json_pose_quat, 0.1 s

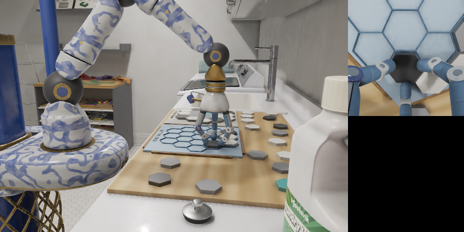R 503 74 45, 0 1 -100, 87 50 1, 36, tips 0 -26 146, 23 13 146, -23 13 146. Base. Camera 526 -784 328, -16 96 -24, 99 17 0
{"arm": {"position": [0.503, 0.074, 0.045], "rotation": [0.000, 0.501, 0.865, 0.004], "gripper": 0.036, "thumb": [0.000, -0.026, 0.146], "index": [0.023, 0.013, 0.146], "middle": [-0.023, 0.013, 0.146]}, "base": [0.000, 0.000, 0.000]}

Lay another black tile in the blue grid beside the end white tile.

{"arm": {"position": [0.503, 0.074, 0.044], "gripper": 0.022, "thumb": [0.000, -0.024, 0.145], "index": [0.018, 0.010, 0.144], "middle": [-0.018, 0.010, 0.144]}}
